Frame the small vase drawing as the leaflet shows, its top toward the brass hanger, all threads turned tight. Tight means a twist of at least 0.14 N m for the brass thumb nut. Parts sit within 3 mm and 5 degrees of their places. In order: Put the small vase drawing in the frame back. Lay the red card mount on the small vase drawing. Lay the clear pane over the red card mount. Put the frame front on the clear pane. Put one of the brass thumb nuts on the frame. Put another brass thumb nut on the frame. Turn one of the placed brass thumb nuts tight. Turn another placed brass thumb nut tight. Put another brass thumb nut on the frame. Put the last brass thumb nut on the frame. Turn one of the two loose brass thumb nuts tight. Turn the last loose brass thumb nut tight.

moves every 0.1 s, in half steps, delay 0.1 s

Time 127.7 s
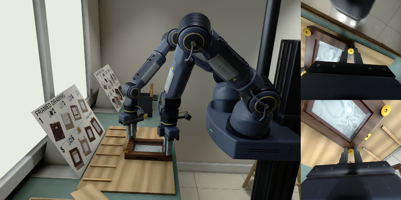C517 R477629508501600500418500443018e525515537 L517629473500600500525500403018e529505431

R499498502501518503500 L505498503500516500500
hold
hold
R500498500500500500512 L505498503501500498512
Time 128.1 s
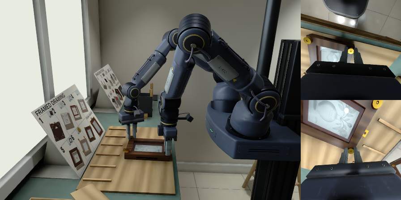C517 R477629508500600500410500456018e526515535 L517629473499600500511500401018e529505430

hold
hold
hold
L504500502500500500500
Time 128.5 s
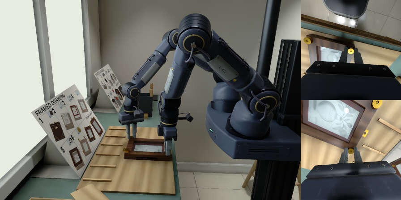C517 R476629508500600500410500456018e526515535 L517628473500600500510500401026e529505430

hold
R504498502 L502498501
R504486502 L502486501
R503470504499500502504 L501474498500498500504
